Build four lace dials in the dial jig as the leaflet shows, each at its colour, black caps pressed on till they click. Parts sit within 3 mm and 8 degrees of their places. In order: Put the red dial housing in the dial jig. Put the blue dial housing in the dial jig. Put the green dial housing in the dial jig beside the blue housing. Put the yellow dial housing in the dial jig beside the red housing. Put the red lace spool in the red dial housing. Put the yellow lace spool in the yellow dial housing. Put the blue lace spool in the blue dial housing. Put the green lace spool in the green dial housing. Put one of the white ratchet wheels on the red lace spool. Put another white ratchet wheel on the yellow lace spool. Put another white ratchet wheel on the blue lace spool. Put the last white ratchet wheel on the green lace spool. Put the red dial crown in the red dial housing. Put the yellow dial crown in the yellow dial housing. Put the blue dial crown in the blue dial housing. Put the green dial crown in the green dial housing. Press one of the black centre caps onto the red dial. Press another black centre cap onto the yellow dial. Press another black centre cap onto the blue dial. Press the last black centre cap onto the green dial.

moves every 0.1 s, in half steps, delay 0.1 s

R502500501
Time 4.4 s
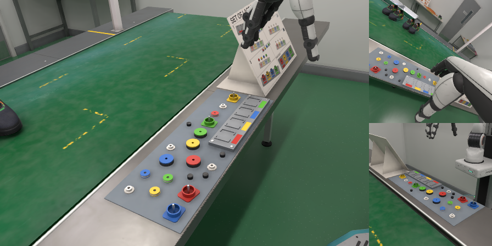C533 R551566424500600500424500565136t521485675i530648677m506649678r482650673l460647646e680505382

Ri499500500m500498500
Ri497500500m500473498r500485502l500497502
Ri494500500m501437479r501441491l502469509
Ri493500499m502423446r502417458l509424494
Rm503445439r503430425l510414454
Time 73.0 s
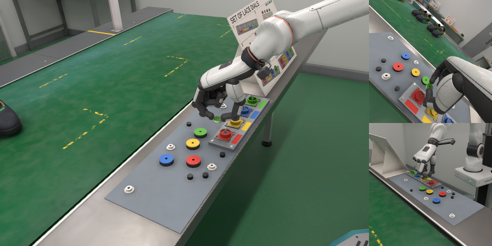C533 R519624443495600501404495529007t525545655i526584657m509562597r486558587l470557578e643525396

R570500585501488498500
R570500585501488498500
R569498587500488500500
R569500583501488498500
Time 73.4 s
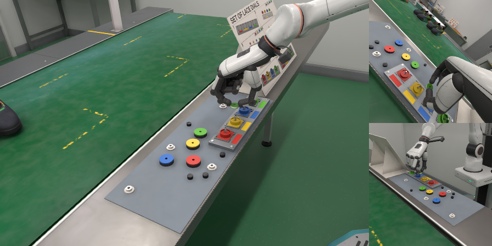C533 R534624462495600500402495520007t525545655i526584657m509562597r486558587l470557578e646525399

R567502582501488498500
R562504578501490498500
R547506561501494498500
R532512536501496498500
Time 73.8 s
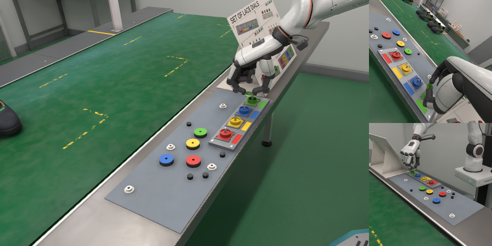C533 R546625478495600500401495513007t525545655i526584657m509562597r486558587l470557578e646526405

R516508516
hold
hold
hold
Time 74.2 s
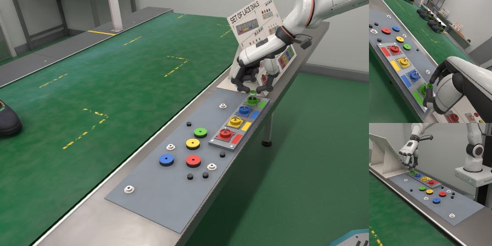C533 R548626480495600500401495512007t525545655i526584657m509562597r486558587l470557578e646526406

hold
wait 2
R501500498
hold
hold
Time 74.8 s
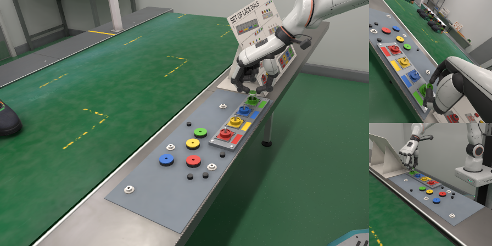C533 R548626480496600500401496512007t525545655i526584657m509562597r486558587l470557578e646526406

hold
R504500501
R504500506
R503502503
R502502501
R501504498
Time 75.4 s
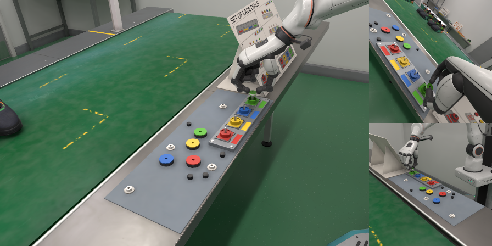C533 R548626481496600500401496512007t525545655i526584657m509562597r486558587l470557578e646526407

R501506498
R501510498
R502512501
R502514501
